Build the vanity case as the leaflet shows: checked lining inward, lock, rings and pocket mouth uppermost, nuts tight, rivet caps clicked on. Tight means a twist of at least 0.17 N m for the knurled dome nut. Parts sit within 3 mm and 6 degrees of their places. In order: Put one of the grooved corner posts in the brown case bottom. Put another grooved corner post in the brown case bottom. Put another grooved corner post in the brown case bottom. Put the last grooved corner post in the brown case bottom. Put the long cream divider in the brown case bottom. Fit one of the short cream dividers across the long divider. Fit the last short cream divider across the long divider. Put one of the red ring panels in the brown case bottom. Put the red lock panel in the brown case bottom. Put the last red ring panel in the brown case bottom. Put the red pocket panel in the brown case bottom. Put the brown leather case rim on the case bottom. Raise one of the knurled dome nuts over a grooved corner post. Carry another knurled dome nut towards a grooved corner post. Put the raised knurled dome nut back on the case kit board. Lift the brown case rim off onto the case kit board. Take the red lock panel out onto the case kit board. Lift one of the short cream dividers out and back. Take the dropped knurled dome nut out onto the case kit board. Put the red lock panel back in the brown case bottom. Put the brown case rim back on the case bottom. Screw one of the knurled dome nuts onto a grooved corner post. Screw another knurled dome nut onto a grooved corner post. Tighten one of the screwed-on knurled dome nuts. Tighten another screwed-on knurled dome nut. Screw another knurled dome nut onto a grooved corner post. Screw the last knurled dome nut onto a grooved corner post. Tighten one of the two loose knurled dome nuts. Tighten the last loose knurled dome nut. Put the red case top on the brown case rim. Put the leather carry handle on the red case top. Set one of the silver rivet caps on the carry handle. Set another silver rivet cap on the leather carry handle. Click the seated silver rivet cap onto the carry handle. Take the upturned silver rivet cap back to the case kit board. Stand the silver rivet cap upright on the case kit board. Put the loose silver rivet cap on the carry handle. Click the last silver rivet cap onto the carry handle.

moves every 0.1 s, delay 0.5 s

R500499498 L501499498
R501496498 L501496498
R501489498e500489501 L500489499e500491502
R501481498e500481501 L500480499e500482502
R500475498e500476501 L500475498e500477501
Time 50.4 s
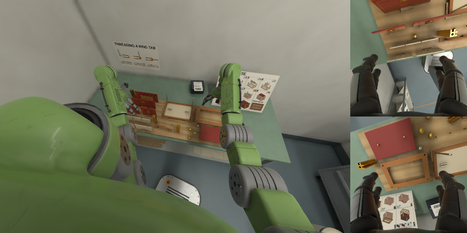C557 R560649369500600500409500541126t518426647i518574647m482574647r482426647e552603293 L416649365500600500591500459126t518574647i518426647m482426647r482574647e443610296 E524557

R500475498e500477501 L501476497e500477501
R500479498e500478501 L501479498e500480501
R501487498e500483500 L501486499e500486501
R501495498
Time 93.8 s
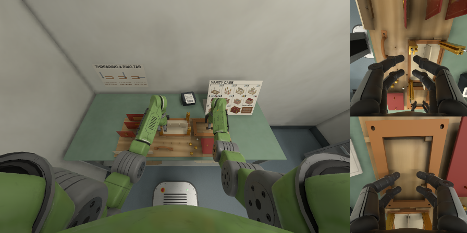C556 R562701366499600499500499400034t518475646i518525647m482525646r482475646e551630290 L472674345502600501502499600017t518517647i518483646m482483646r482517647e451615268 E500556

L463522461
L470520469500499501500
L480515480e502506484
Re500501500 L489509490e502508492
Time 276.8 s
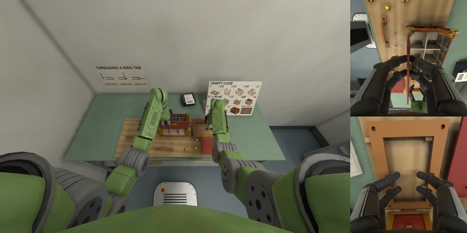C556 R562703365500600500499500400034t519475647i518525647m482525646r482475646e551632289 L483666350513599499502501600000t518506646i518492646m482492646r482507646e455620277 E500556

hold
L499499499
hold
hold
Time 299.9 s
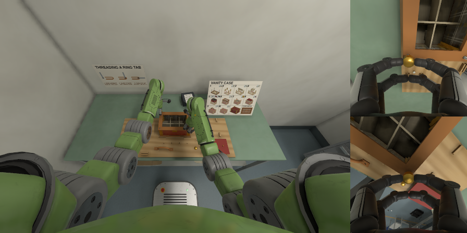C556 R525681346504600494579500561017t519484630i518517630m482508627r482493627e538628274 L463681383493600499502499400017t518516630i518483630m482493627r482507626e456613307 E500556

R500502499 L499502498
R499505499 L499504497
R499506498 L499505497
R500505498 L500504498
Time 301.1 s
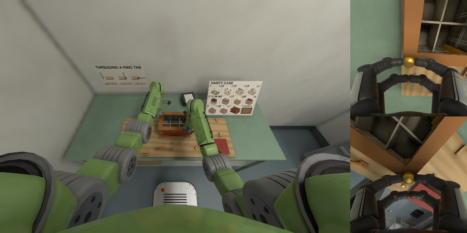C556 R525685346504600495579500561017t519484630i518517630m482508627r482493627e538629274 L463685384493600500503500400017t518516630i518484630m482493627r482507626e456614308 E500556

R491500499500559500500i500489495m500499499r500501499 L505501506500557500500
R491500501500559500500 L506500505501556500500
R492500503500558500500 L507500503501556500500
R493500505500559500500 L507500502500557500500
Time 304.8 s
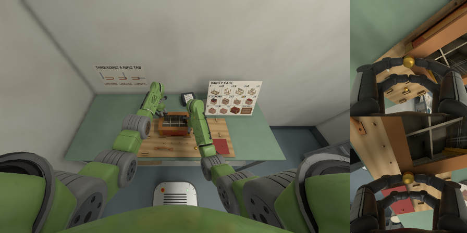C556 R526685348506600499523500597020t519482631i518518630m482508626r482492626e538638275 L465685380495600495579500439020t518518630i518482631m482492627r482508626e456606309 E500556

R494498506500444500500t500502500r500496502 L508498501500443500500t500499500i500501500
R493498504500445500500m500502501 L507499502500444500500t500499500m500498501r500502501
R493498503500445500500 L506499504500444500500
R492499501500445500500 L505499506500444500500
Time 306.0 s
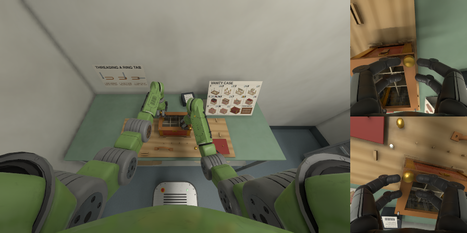C556 R520684353497600506410500456028t519478631i518522630m482522630r482478631e538635275 L472684384507600500494501600029t518522631i518477631m482478631r482522630e456613307 E500556

R501499491500444500500e500496501 L492498502500443500500
R502499491500444500500 L491499499500444500500
R504499492500444500500 L491500498500444500500
R505500492499444500500 L492500496500444500500
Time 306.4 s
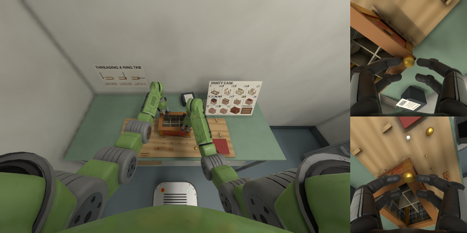C556 R517683351494600502471500404028t519478631i518522630m482522630r482478631e537634275 L471684387505600505423500563029t518522631i518477631m482478631r482522630e456614307 E500556

R506500494500445500500 L493499495500444500500
R508500495500445500500 L494500493500444500500
R509500496500444500500t500503500i500498500m500497500r500503500 L495500491500444500500t500497500i500503500m500503500r500497500
R508500498500444500500t500506500i500495500m500495500r500505500 L496500491500444500500t500495500i500505500m500505500r500495500
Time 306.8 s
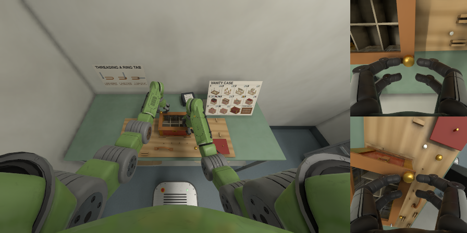C556 R518684348494600497541500409028t519478631i518522630m482522630r482478631e538634274 L468684388500600507400500495029t518522631i518477631m482478631r482522630e456615307 E500556

R507501500500449500500 L498500491500448500500t500495500i500505500
R505500500500468500500i500495500m500495500r500505500 L499500494499467500500i500505500m500505500r500495500
R502501499500492500500t500498500i500499500m500499500r500502500 L500500497500492500500t500501500i500502500m500504500r500495500
R497501498500521500500t500500498i500496498m500497498r500503498 L500500502500521500500t500500499i500504498m500503499r500497499
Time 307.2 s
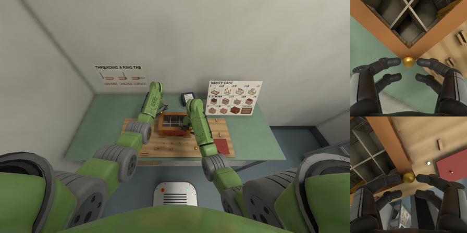C556 R521684345499600493598500478028t519478631i518522630m482522630r482478631e538630274 L464684386494600504444500417029t518522631i518478631m482478631r482522630e455616307 E500556

R493500498500543500500t500504497i500493496m500494496r500506496 L502500505500543500500t500497498i500507496m500506497r500495497
R492499499500553500500t500506496i500491495m500491495r500509495 L503499506500554500500t500495497i500510494m500508495r500493495
R491499500500555500500m500493497r500507497 L504499505500557500500
R492498501500556500500t500507498i500490496m500494499r500506499 L506499504501557500500t500493497i500512495m500506497r500493497
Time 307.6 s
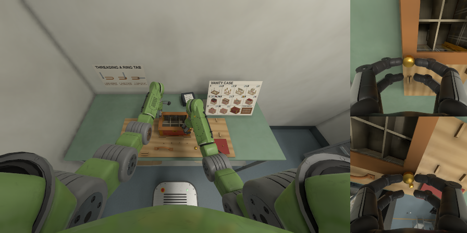C556 R524684345503600494593500536020t519482631i518518631m482516630r482484631e538629273 L463685384493600500501500400020t518518631i518482631m482484631r482517630e456616307 E500556

R492498503501556500500i500489496 L507498502501556500500m500504499r500496499
R494498505501556500500t500507498i500488496m500497500r500503500 L508498501500556500500t500493497r500497500
R495499506500556500500 L508499500500556500500t500493497m500502500
R497499507500556500500t500505498i500490496m500500501r500500501 L508499498500556499500t500494498i500509497m500500501r500500501
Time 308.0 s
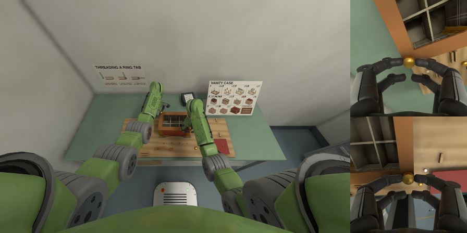C556 R521685345499600493597500476018t519483629i518517629m482510626r482490627e538631274 L464685386494600504442500418018t518518630i518484630m482491627r482511627e456615307 E500556

R498499507500556500500t500504498i500492496m500502501r500498501 L507499496500557499500t500495498i500508497m500499501r500502501
R500499507500555500500t499503499i500494498m500503502r500497502 L507499495500556500500t500496499i500506498m500497502r500503502
R501499508500556500500t499502500i500495498m500504502r500496502 L506499493501557500500t500497499i500505498m500496502r500504502
R503499507500556499500t500501499 L505499492501557500500t500498499i500504498m500496502r500504502
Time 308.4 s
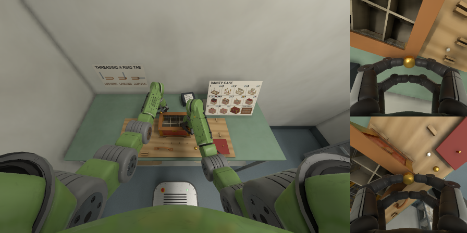C556 R518685347494600496548500412017t519484630i518517631m482507627r482493627e538634274 L467685388499600507401500488017t518517630i518484630m482494626r482507626e456614307 E500556

R504499506500556499500i500495498m500503501r500497501 L503500491500556500500i500504498m500497501
R506500505500556500500t500501499i500496498m500503501r500497501 L502500491500556500500i500503499m500497501r500503501
R507500504501556500500 L500499491500557499500i500504498m500499500r500501500
R508499502501556499500t500503499i500495497m500500499r500500499 L498499490500557500500t500496498i500506497m500502499r500498499
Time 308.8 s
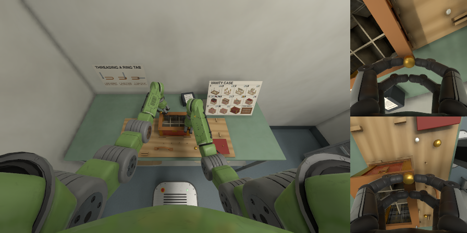C556 R518685351493600501468499405018t518484631i518517631m482509628r482491628e537635275 L471685387505600505424500565018t518517631i518484631m482492628r482509628e456614307 E500556

R508499500500556500500t500504498i500492496m500497498r500503498 L497500491500556500500t500495497i500508496m500504498r500496498
R509500499500556500500t500506498i500491496m500495498r500505498 L495500492500556500500t500494497i500509496m500505498r500495498
R509500497500556500500m500495498r500505498 L494499493500557500500
R508499495500555500500i500490496 L493499494500556500500
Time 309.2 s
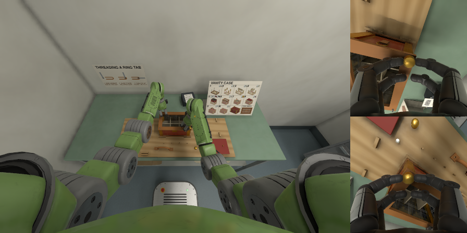C556 R520685354496600506409499459019t519483631i518517631m482512630r482488630e538636275 L473685384507600500497500600019t518518631i518483631m482488629r482513629e456613308 E500556

R507499494500556500500i500491496m500499500 L492499495500557500500t500495498m500500499r500500501
R505499493500556500500t500504498i500492496m500501500r500499500 L492499497500557500500t500496498i500507497m500499500
R504499491500556500500t500503498i500493497m500503501r500497501 L492499499500556500500i500506498m500498501r500502501
R503500491500555500500t500502499i500495498m500503502r500496502 L492499501500556500500t500497499i500505498m500497502r500503501e500488505
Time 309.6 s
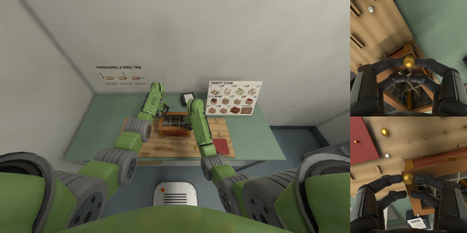C556 R524685354502600506408499539018t518483631i518517631m482510628r482490628e538637275 L471685380505600495572500570018t518517630i518484631m482492628r482509628e456611308 E500556

R501500491500552500500i500495498m500503502 L493499502500553500500m500497502
R500499493500533500500t500502499i500496498m500503501r500497501 L496499501500534500500t500497499i500504499r500503501
R501500496500512500500t500502499r500498501 Lm500498501
R501500498 L500499498500502500500m500499500r500501500
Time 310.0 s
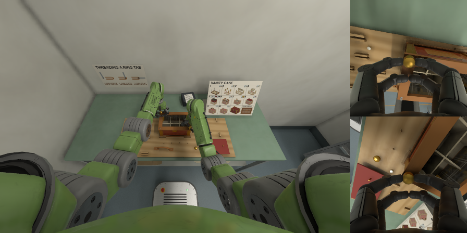C556 R526685351506600503466499594018t518483631i518517631m482508628r482492628e538638275 L468685379499600493600500494018t518517630i518484631m482492627r482509628e456608308 E500556

Rt500503499i500494497m500499500r500501500 Li500505498
Rt500504498i500492496m500497499r500503498 Lt500496498i500506497m500501499r500498499
Ri500494497 Lt500497498i500505498
Rt500501500i500498500m500500499r500501500 L501499498500499500500t500499500i500502500r500499500
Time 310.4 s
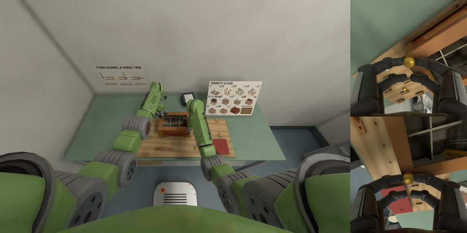C556 R526685348507600499523499597019t518483631i518517631m482511629r482489629e538638275 L465685380496600494579500439018t518518631i518484631m482490629r482511629e456606309 E500556

R501499499500495500500t500499500i500501500m500503500r500497501 L501499498500495500500t500501500i500499500m500499500r500502500
R501498502499476500500t500498500i500502500m500504501r500496502 L504498497500477500500t500502500i500498500m500498501r500503501
R501498505499457500500t500498500i500502500m500504501r500495501 L506498496500457500500t500502500i500498500m500497501r500504501
R499498507500447501500t500497500i500502500m500504501r500496501 L508498497500446500500t500503500i500497500m500496501r500504501
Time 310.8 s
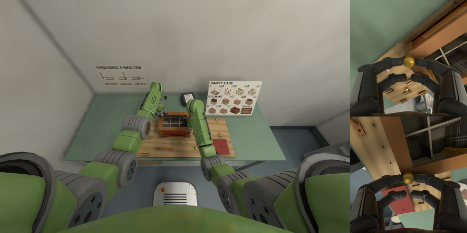C556 R526685348507600499525499597018t518483631i518517631m482511629r482489629e538638275 L465685380496600494578500438018t518518631i518483631m482489629r482512629e456606308 E500556

R498499507500444501500t500495500i500505500m500508501r500492501 L508498498500444500500t500505500i500494500m500492501r500508501
R496498507500444500500t500497500 L508498499500444500500t500503500i500496500m500491501
R494498505501444500500t500499499i500502499r500494500 L508498500500444500500t500501500r500506501
R493498504501444500500r500497500 L507498503500443500500i500500499
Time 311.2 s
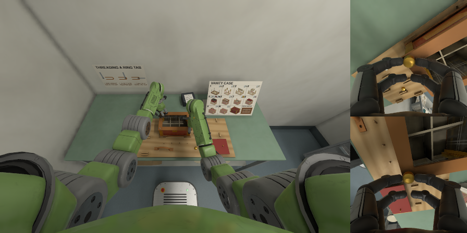C556 R527685349507600500502500600022t518481631i518519631m482513629r482487629e538638275 L466685380497600493590500457021t518519631i518482631m482489629r482513629e456607308 E500556

R492499502500445500500m500502501 L506498505500444500500
R492499501500445500500 L504499506500444500500
R492500499500444500500 L503499506500444500500
R492499498500444500500 L502499506500444500500
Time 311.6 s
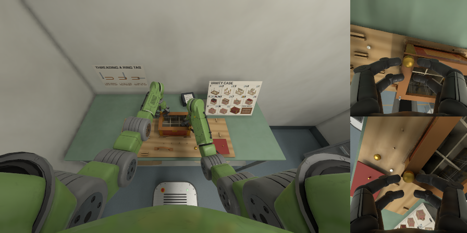C556 R525684353504600505429500570030t518477631i518523631m482520630r482480631e538637275 L469685379503600493593500537030t518523631i518477631m482481630r482520630e456610308 E500556

R491499496500444500500 L500499507500443500500
R492499494500444500500 L498499507500443500500
R494499492500444500500 L496499506500443500500
R496499491500445500500 L495499505500444500500
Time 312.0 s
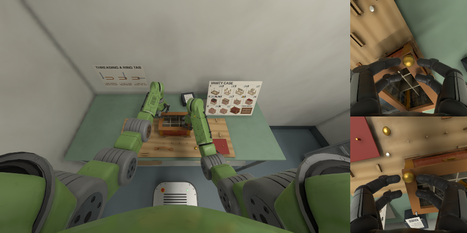C556 R522684354500600506400500496029t518478630i518523630m482522631r482478630e538636276 L472685382507600497535500594029t518523631i518477631m482478630r482522631e456612308 E500556

R497499491500444500500 L494499504500444500500
R499499491500444500500 L493499503500444500500
R501500491500444500500e500498501 L492499501500443501500
R503499491500445500500e500498501 L492499499500444501500
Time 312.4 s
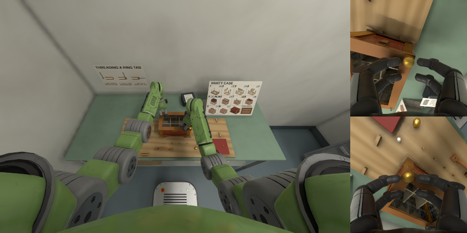C556 R518684353495600504435500424029t518478630i518523630m482522631r482478630e537635275 L472684386507600503454500589029t518523631i518477631m482478630r482522631e456614307 E500556

R504499491499445500500e500497501 L492499498500444500500
R505500493500445500500 L492499497500444500500
R506500494500444500500 L492500494500444500500
R508500495500444500500 L493500493500444500500
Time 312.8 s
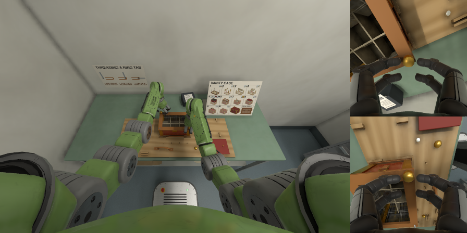C556 R517684349494600499512500401029t518478630i518523630m482522631r482478630e537634275 L469685388502600507403500526029t518523631i518477631m482478630r482522631e456615307 E500556

R508500496500444500500t500503500i500497500m500497499r500503500 L495500491500444500500t500496500i500503500m500503500r500497500
R508501498500445500500t500505500i500495500m500495499r500505500 L496500491500444501500t500494500i500505500m500505500r500495500
R508500500500448500500m500495500 L498500491500447501500t500494500r500495500
R505500500500467500500t500503500i500495500m500495500r500505500 L499500494500467500500i500505500m500505500r500495500
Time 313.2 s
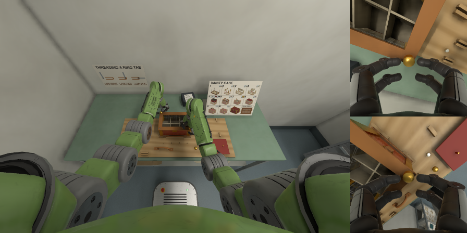C556 R519684346497600495581500441029t518478630i518523630m482522631r482478630e538632274 L465684388496600506416500446029t518523631i518477631m482478630r482522631e456615307 E500556

R501500499500492500500t500498500i500495500m500495500r500504500 L500500498500493500500t500502500i500505500m500504500r500496500
R497500498500521500500t500499499i500498499m500498499r500502499 L501500502500521500500t500500498i500503498m500503498r500497498
R493500498500543500500t500502498i500494497m500496497r500505497 L502500505500543500500t500497497i500506496m500505497r500494496
R491500499500554500500t500506497i500491494m500493495r500508495 L503500506500554500500t500493496i500509495m500508495r500492495
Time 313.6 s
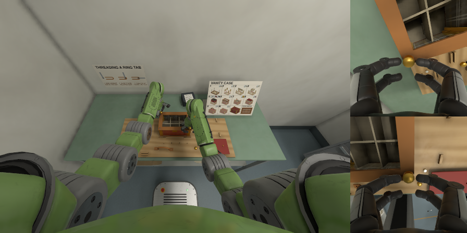C556 R523684345502600494598500518023t518481630i518520630m482519630r482481630e538629274 L463685384493600501482500402022t518519631i518480631m482481630r482519631e456616307 E500556

R491499500500555500500i500491495 L504499505500556500500m500506497
R491499501500556500500t500507498i500489495m500493497r500507497 L505498504500556499500t500493498i500510496m500506498r500494498
R492499503500556500500m500496499r500504499 L506498503501556499500t500492497
R494499505500556500500m500497500 L507498502501557500500i500511496m500503500r500497500
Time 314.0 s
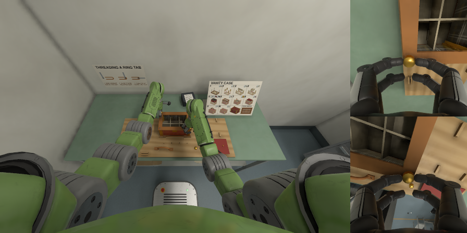C556 R523685345501600493599500516021t518481630i518517631m482515630r482485630e538630274 L463685385493600501479500402020t518519630i518483630m482486630r482514630e456615307 E500556

R495499506501555500500 L508499500500557500500t500493497m500502500r500499500
R496499507501556500500t500505498i500490496m500499501r500500501 L508499498500557500500t500495498i500510496m500500501r500500501
R498499507500556500500t500504498i500491497m500501501r500499501 L508499497500556500500t500496498i500508497m500498501r500502501
R500499508500556500500t500503498i500492497m500502501r500498501 L507499495500556500500t500497499i500506498m500497502r500503502
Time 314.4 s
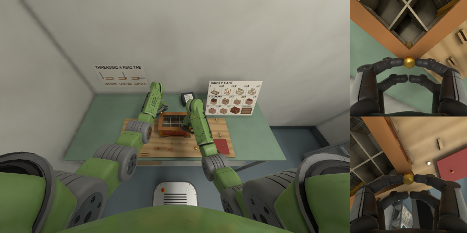C556 R519685346496600494579499438018t518483629i518517630m482508625r482493626e537633274 L465685387497600506414500448017t518517630i518484630m482492626r482507626e455615307 E500556

R501499508500556500500t500502499i500493498m500503502r500497502 L506499493500556499500t500498499i500505498m500496502r500504502
R503499507500556500500i500494498m500503502r500497502 L505499492500557499500i500504498r500504502
R504499506500555500500i500495498m500503501 L504500492500557500500t500498499i500503498m500497501
R506499505500556499500t500502500r500498501 L502500491500556500500r500502501
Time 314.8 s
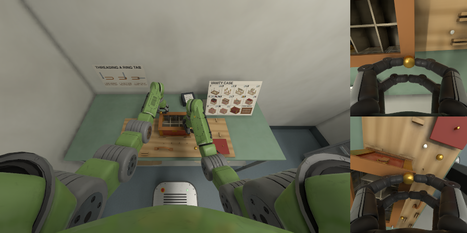C556 R517685349493600499509500400017t518483630i518517630m482507627r482493627e537635275 L469685388502600507404500529017t518517630i518484631m482493627r482507627e456614308 E500556

R507500504500556499500t500502499 L500499490500556500500i500505498m500499500
R508500502500556500500 L498499490500557500500t500496499i500507497m500502499r500498499
R509499501500556500500t500503498i500493497m500499500r500501499 L497499491500557500500t500495498i500508496m500504498r500496498
R509499499500556500500t500505498i500492496m500497499r500503498 L496500492500556500500t500494498i500509496m500505498r500495498
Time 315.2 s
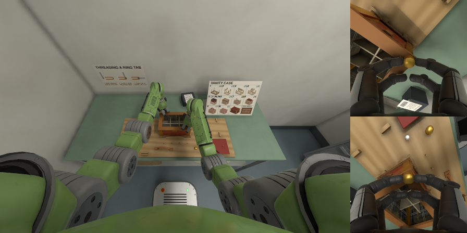C556 R518685353494600504433499426018t518483630i518517631m482510629r482490629e538636276 L472685386507600503457500590018t518518631i518483631m482489629r482511629e456613308 E500556

R508499497500556499500i500491496 L494500492500556500500
R508499495500556499500 L493499494500557500500t500496498i500508496m500501499r500499499
R507499494500556500500 L492499495500557500500i500507497m500499501r500501501
R506500493500555500500i500493497 L492499497500556500500t500497499m500498501r500502501
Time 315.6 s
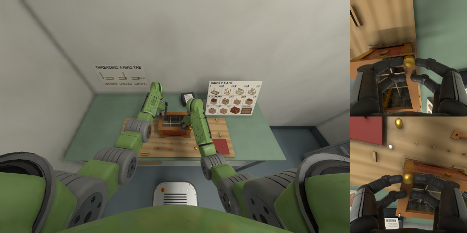C556 R522685354499600506400499498019t518482630i518517631m482511629r482489629e538637276 L472685382506600497538500593018t518518631i518483631m482489629r482511629e456612308 E500556

R504499491500555500500t500504498m500501500r500499500 L492499498500556500500i500506498m500497501r500503501
R502499491500556500500i500494497 L492500500500557500500t500498499i500505498m500497501r500503501
R501500491500552500500i500494497r500499501 L493500501500553500500i500504498e500489505
R501500494500533500500t500503498r500499501 L495500501500533500500m500498501r500502501
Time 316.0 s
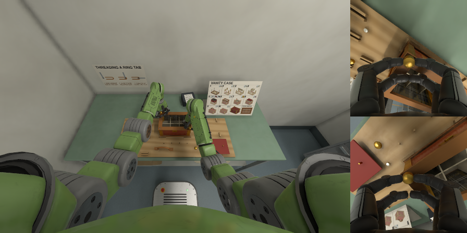C556 R525685353504600505431500573018t518482630i518516631m482509628r482492627e538637275 L469685379502600493594500534018t518517631i518483631m482492627r482507627e456610308 E500556

R501499497500513500500t500503499m500501501r500499501 L498500499500512500500t500497499i500506497m500501500r500499500
Lt500496499i500507497r500498499
L500499498t500495498i500508496m500503498r500497498
Rt500503499i500495498 Lt500496499i500506498m500502499r500498499
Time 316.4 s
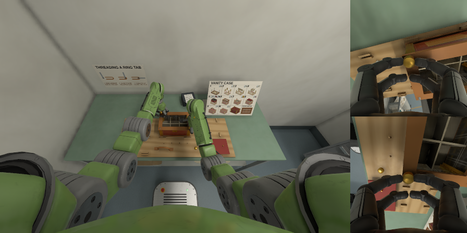C556 R526685349506600500505500600018t518483630i518517631m482509628r482491627e538638275 L466685380497600494589500455018t518517631i518483631m482489629r482510629e456607308 E500556

R501499499500499500500t500501500i500498500 Lt500499499i500502499m500499500r500501500
R501499499500494500500t500499500i500501500 L501499498500496500500t500501500i500499500m500498501r500502501
R501499502500476500500m500501500r500499500 L504498497500477500500t500502500m500497501r500504501
R500498505500457500500t500498499i500502499m500502499r500497500 L506498496500457500500t500502500i500498500m500496501r500504501
